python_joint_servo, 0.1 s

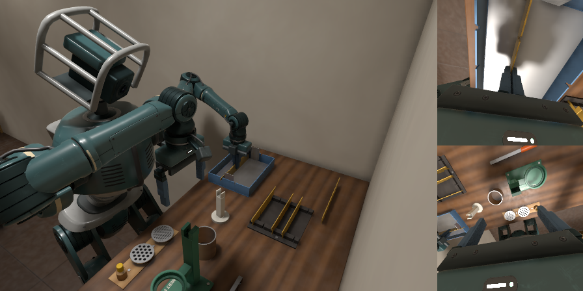R joints 123 19 -87 99 -57 98 -97, 352 -19 307, 0 0 -100, 0 -100 0, 110. L joints 80 122 -97 134 -96 76 107, 189 460 37, -1 0 -100, 100 9 -1, 2. Torso joints 324. Base. Camera 739 -400 741, -51 69 -51, 80 60 1
right.servo_j([2.144, 0.330, -1.515, 1.728, -0.992, 1.709, -1.685])
right.gripper.move(0.110)
left.servo_j([1.394, 2.135, -1.685, 2.334, -1.684, 1.322, 1.865])
left.gripper.move(0.002)
torso.move(0.324)
base.move(0.000, 0.000, 0.000)

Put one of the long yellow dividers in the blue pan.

right.servo_j([2.145, 0.330, -1.515, 1.728, -0.991, 1.710, -1.686])
left.servo_j([1.392, 2.134, -1.693, 2.335, -1.691, 1.314, 1.869])
left.gripper.move(0.024)
